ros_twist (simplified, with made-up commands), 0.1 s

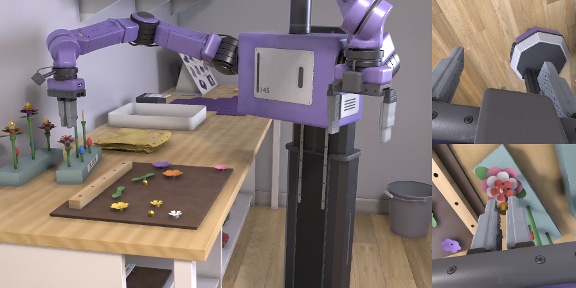R 560 -418 167, 0 0 -100, 28 -96 0, 12. L 455 402 254, 0 0 -100, 0 -100 0, 94. Base. Camera 1353 845 484, -72 -64 -26, -67 74 0

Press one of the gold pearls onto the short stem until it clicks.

right_twist: {linear: {x: 0.038, y: 0.011, z: -0.031}, angular: {x: 0.00, y: 0.00, z: 0.00}}
right_gripper: {position: 0.007}
left_twist: {linear: {x: 0.000, y: 0.000, z: 0.000}, angular: {x: 0.00, y: 0.00, z: 0.00}}
left_gripper: {position: 0.094}
cmd_vel: {linear: {x: 0.000, y: 0.000}, angular: {z: 0.00}}
